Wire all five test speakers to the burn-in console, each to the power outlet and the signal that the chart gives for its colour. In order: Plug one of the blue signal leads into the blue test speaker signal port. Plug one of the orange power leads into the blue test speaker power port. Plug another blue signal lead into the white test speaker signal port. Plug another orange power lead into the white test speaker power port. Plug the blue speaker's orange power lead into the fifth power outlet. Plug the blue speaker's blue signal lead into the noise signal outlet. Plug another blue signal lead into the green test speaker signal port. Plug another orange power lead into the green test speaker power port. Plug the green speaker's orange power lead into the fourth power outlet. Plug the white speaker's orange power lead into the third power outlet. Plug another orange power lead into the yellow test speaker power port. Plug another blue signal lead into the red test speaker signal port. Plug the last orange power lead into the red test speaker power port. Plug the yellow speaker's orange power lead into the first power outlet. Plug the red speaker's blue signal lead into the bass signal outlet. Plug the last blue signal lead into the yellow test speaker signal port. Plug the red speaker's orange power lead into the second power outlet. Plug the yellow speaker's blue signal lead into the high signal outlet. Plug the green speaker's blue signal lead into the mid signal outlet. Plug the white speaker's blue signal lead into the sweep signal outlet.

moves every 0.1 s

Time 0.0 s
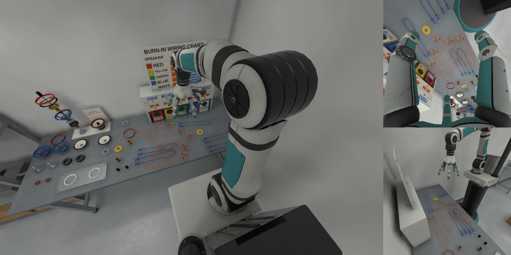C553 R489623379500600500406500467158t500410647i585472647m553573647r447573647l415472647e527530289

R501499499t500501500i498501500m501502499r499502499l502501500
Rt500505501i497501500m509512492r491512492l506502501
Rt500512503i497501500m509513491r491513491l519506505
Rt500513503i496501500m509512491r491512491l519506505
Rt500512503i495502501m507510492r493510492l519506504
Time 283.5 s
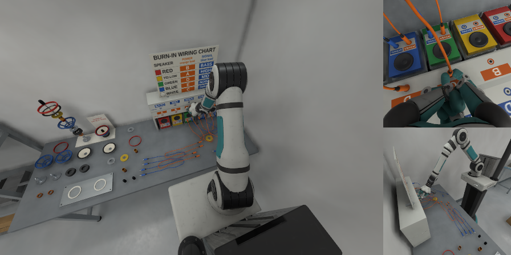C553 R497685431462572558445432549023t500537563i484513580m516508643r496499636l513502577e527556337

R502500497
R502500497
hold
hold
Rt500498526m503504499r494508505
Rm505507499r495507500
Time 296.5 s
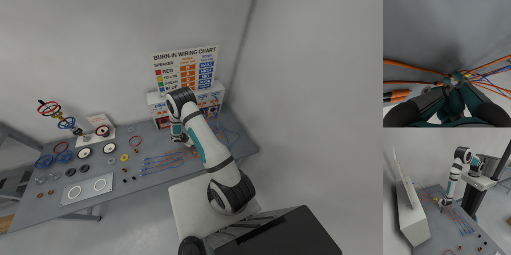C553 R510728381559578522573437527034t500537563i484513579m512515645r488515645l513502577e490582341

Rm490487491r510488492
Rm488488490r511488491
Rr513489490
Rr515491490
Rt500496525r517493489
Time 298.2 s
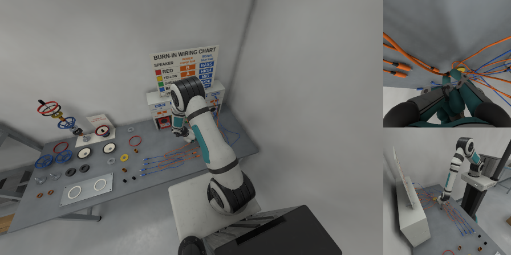C553 R507715382547587515578451539025t500537563i484513579m514504641r493507641l513502577e498567337

R488479505489488519500
R487483505492486519500
R486487505495484518500
R484491507499481516500
R483495508501479514500
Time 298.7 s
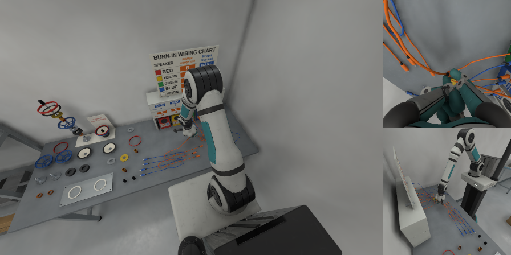C553 R498708385514598512574482565025t500538564i484513579m514504641r493507641l513502577e509557332

R480499510505476511500
R477502512509473509500
R477504511512472507500
R479504511512474504500
R480505510512476502500
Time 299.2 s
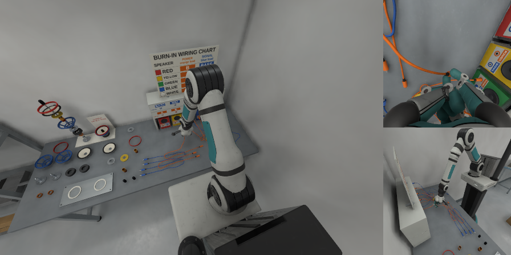C553 R486709392491596528539478589025t500537563i484513579m514504641r493508641l513502577e509557333

R481505510512478502500
R482505511514479501500
R482506513515479499500
R483507514516479497500
R485508515517480495500
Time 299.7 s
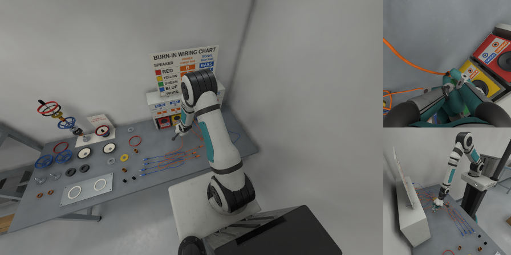C553 R475712399477587544502455589025t500538564i484513579m514503640r493508641l513502577e505563337

R487508516517482491500
R489508517515487489500
R491508519512491489500
R493508519508495492500
R494507518504497496500
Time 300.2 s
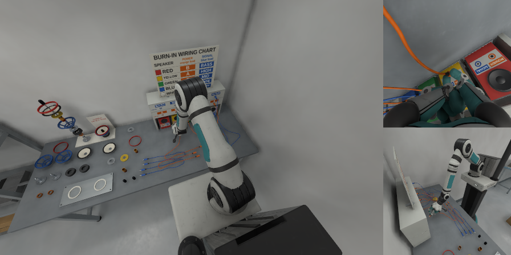C553 R469716410480578559474438574025t500538563i484513579m514503640r493508641l513502577e499572340

R496505514
R498503510
R499501505
hold
hold
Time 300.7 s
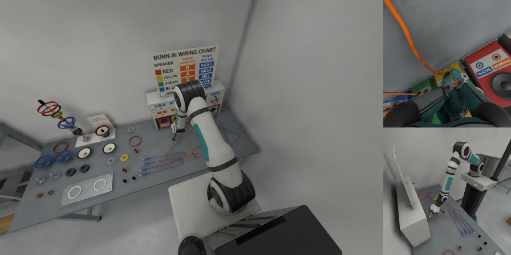C553 R467719414480578559473437573025t500537563i484513579m514503640r493508641l513502577e498576342

R501498500500503502500
R501498500498506504500
R501498501497508505500
R501498501497509506500
R501498501497510507500
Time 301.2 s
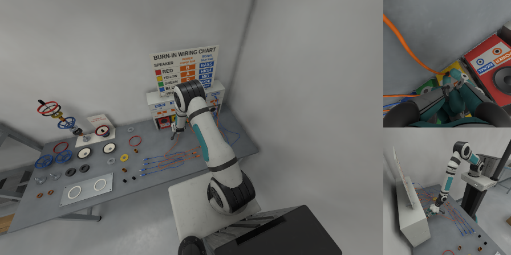C553 R467718415481579559485439578025t500537563i484513579m514503640r493508641l513502577e498575342

R501497501497510507500
R501497501496510507500
R501498501496510507500
R500498503497508506500
R500498504498506504500
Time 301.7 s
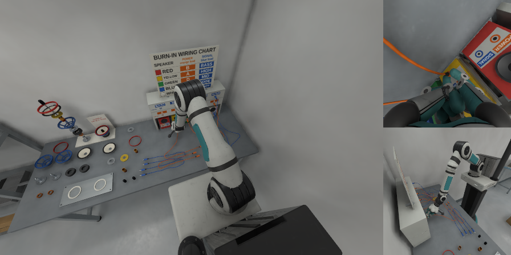C553 R467717416482580557507443582025t500538564i484513579m514503640r493508641l513502577e498575342

R499499505
R499499505
R499499505
R500498505
R500498504
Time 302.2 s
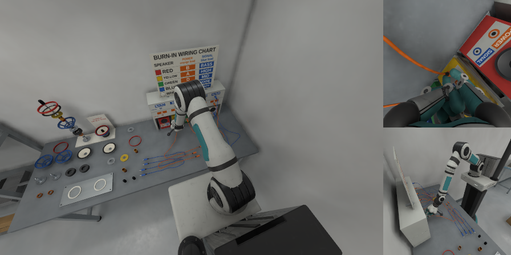C553 R466718419482581557510444582025t500537563i484513579m513503640r493507640l513502577e498576342

hold
hold
R500498501501500501500
hold
hold
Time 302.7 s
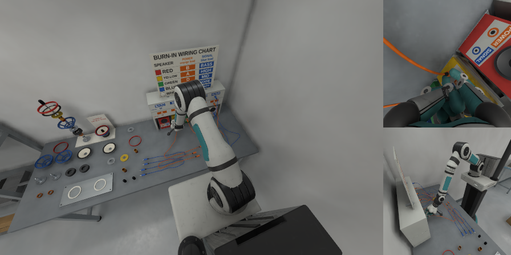C553 R466717419482580557510444582024t500537563i483513579m513502639r493506640l513502577e498576343

R500498503
R499498504
R499498505
R499498506
R499498506
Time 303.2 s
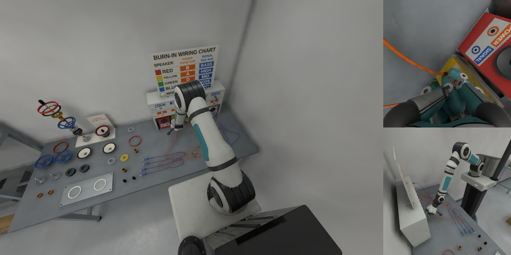C553 R466717421482580557510444582023t500537563i483513579m513500638r492505639l513502577e498577343

R499498504
R500499500
R501500497
R501500497
hold
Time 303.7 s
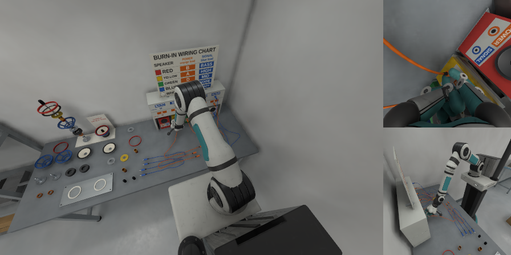C553 R466718420482580557510444582023t500537563i483513579m513500638r493506640l513502577e498577343

hold
Rt500497525m503508500r496507500
Rm502509500
Rt500498525m501509500r496507500
Rm502510501r495508501
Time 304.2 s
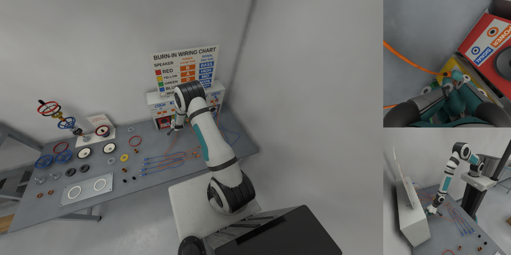C553 R466718420482580557510444582031t500538563i483513579m514508638r489512640l513502577e498577343

Rm505510503r495507502
Rm509511504r497504502
Rm513511507
Rt500496524m513507506r500499501
R500498501m511503504
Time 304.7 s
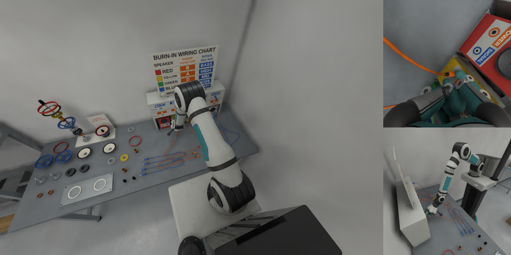C553 R466718420482580557510444582041t500538564i483513579m522513642r485517642l513502577e498577343

Rm509501503
Rm504501503
Rm498501503
R500499501500500499500m492502502
R501499500501498498500m487503499
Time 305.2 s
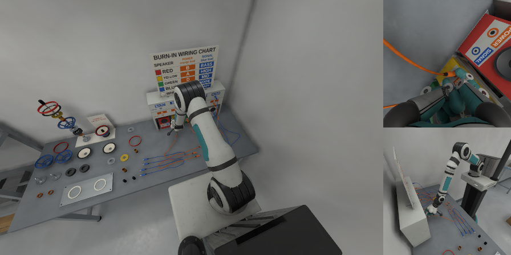C553 R465718420482580558509443582039t500538564i483513578m521510643r486516642l513502577e498576343

R502499499503495496500m487504496
R502499498505493495500m491506497
R501500497506492494500m499504498
R501500497506491494500t500496525m506500499
R502499498506491494500m505498503r501499502
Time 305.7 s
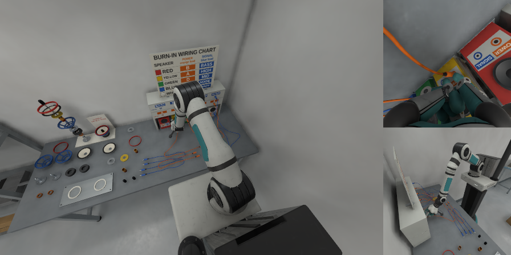C553 R466718419481576562492436576037t500537563i483513579m514515640r486516642l513502577e497577343

R502499498506491494500t500497525m499496502r503498502
R502499497505491495500m494496501r504497501
R502500494504493496500m495498502r503498502
R503500491503496497500m497500502r502500502
R504501489502498498500m499502503r500501503
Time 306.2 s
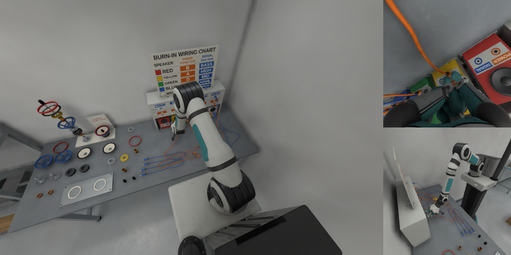C553 R466718416479573566478431569033t500538564i483512578m510513644r489515646l513502577e497577343

R505502489m501502503r501500502
R504503492
R502503495t500496525
R501501498r501499499
Rt500497525r500500499
hold
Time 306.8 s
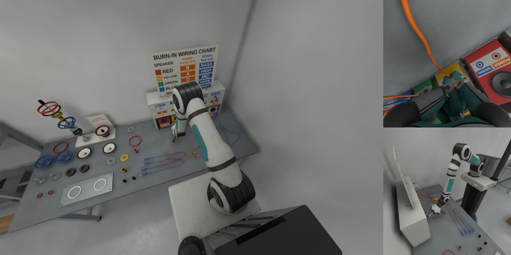C553 R467719414480573566477431569033t500537563i483512578m511515647r489515647l513502577e496578343

hold
R501499501500500501500
R500499503
R500499504501500501500m499500500
R500499503
R500499502t500496525
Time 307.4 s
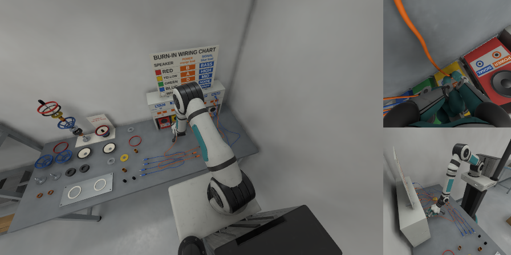C553 R467719415479572566478430568033t500538564i483512578m511514647r489514646l513502577e497578343

Rr501501501
Rt500497525m499502500r501503502
Rr502505503
Rm494494499r507495499
Rm492491496r509492496
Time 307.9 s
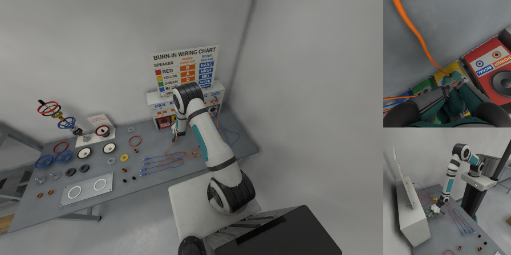C553 R467719415479572566478430568032t500538563i483512578m511514646r490513647l513502577e496578343

Rr510492495
R501500500m494497497r508497497
Rm495501499r507500499
Rt500496525m494501499r507501499
hold
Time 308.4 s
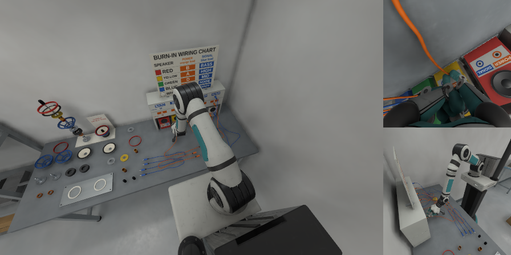C553 R467719415479572566478430568025t500537563i483512578m510509646r492508646l513502577e497579343

hold
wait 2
R500497502
R499495505
R499494508
R498493510
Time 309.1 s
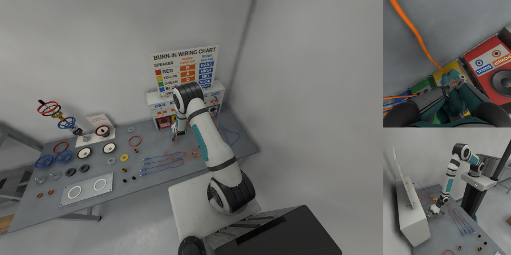C553 R467719416479572566478431569023t500538564i483512578m510506645r492505645l513502577e497578343

R498493511m494504500r506504500
R498493512m494507502r505507502
R498494510t500497525m495510503r505510503
R498495508r504511504
R499498506
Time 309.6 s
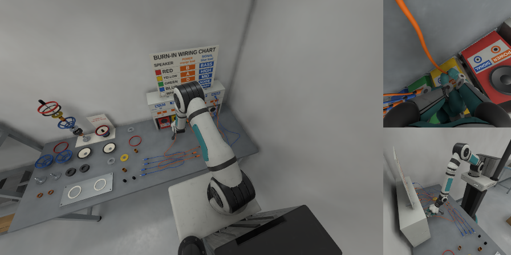C553 R466717419479572566478431569021t500537563i483512578m510502643r492501643l513502577e497578343

R499499507m495511503
hold
hold
R500499503
R501500500
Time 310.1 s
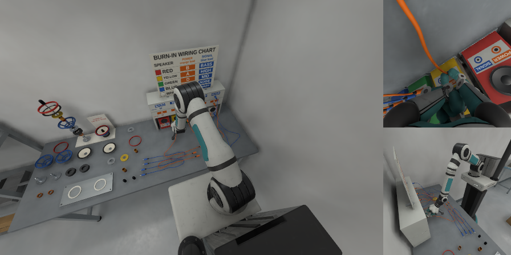C553 R466717419479572566478431569022t500538563i483512578m510503644r492502644l513502577e497578344

R502500497
R502500496
Rt500498525
R501499500m494503500r505503500
Rm494501499
Rr506501499
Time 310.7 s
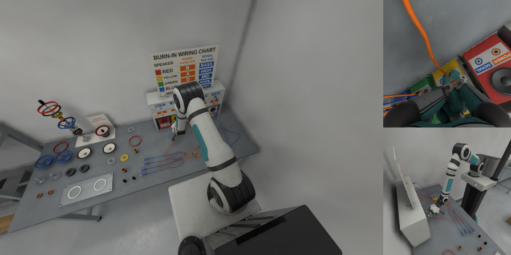C553 R467718417479572566478430569027t500538564i483512578m510510647r492508647l513502577e497578343

Rm505507500r495507500
hold
Rt500496524
Rm505507499r495507500
Rm505508500r496508500
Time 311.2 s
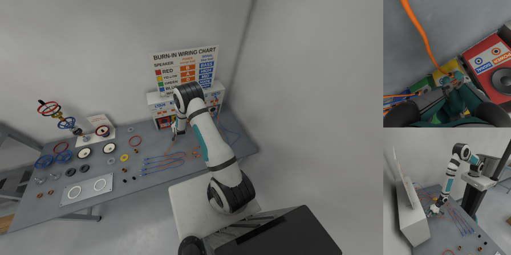C553 R467718417479572566478430568038t500537563i483512578m516517646r486516646l513502577e497578343

Rm503507500r496508500
Rm501505501
Rr499503500
hold
Rm499500500
hold
R501499499t500496525
hold
Rt500497525
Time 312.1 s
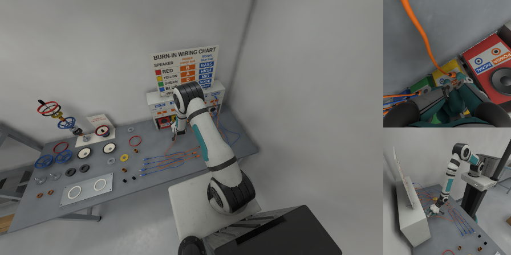C553 R467718417479572566478430568046t500537563i483512578m517523646r483523646l513502577e497578343

R502498498
R502496496
R503492492
R505488488
R505483481500498500500
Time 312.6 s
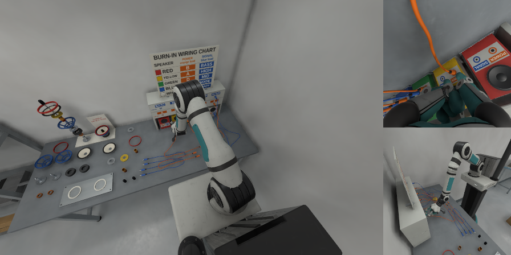C553 R468715414479572566478430568047t500538563i483512578m517523646r483523646l512502577e498574341

R503480475500496500500
R496481468499492500500t500496525
R488485463499486500500
R478490460498479500500t500497525
R470494459498474500500
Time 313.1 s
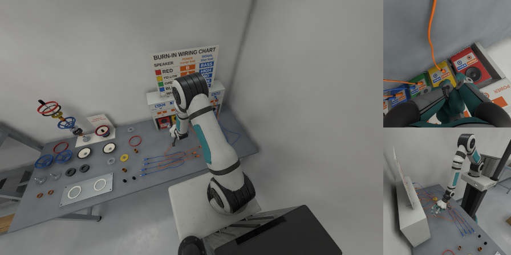C553 R462707397466573560464431563046t500537563i483512578m517523646r483523646l513502577e498564334

R465497459498471501500
R464499459498470501500
R464499459498469501500
R463499459498468501500
R463501460498467500500
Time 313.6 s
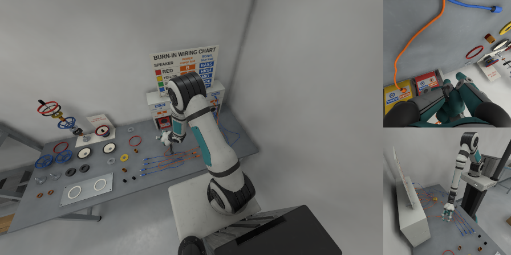C553 R442706374441574532436433538047t500538564i483512578m517523646r483523646l512502577e495562331

R463504460499467499500t500496525
R463509462500467499500
R464514463500467499500t500497525
R468516468501469498500
R473516473502473498500
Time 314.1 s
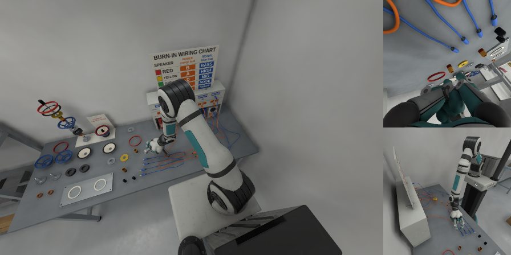C553 R423712354436576494424435495047t500537563i483512578m517523646r483523646l512502577e486569330

R481513480501480498500
R488508487501487499500
R495503494
R500500498500498500500
R501499500t500496525
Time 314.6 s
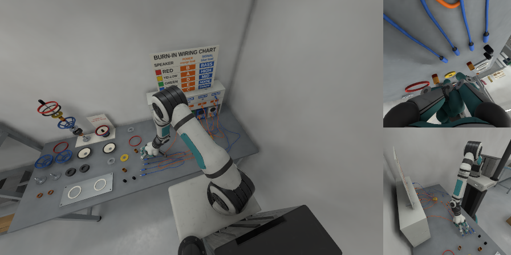C553 R417716347440578482425437478047t500538564i483512578m517523646r483523646l512502577e482573329

hold
Rt500497525
R502504499500501500500
R503510499500503500500
R504517499500504501500
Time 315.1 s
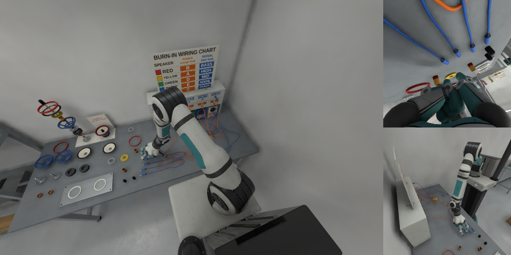C553 R417719347440578483425437480047t500538563i483512578m517523646r483523646l512502577e481575330

R504521498500504501500
R503520499500503500500
R502515499
R501509499t500496525
R501504499
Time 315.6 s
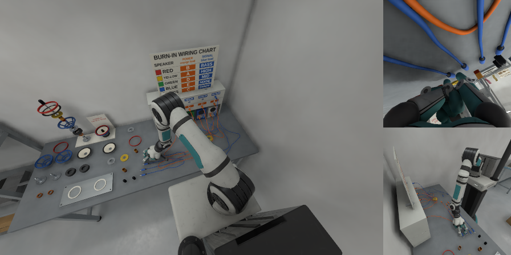C553 R418728347439578486424437483047t500537563i483512578m517523646r483523646l512502577e479582333

Rt500497525
hold
R501499500
hold
Rm495493501r505493501
Rm494492499r506492499
Rm492489496r508489496
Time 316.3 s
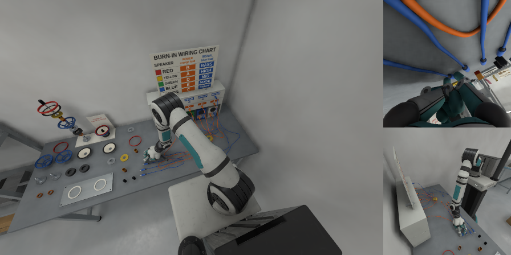C553 R418728347439578486424437483039t500538564i483512577m513518647r487518647l512501577e478583333

Rt500496525m491487493r510487492
Rm490487492r510486491
Rt500497525m489487490r511487490
Rm487489490r512488490
Rr514490489
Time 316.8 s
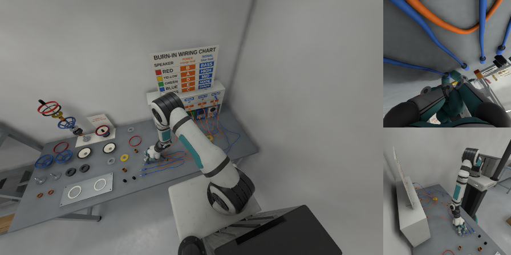C553 R418728347438577486425437483027t500537563i483512578m511509642r489509642l512501577e478583333

Rr516493490
Rr518494490
hold
hold
R503500499
R503497499
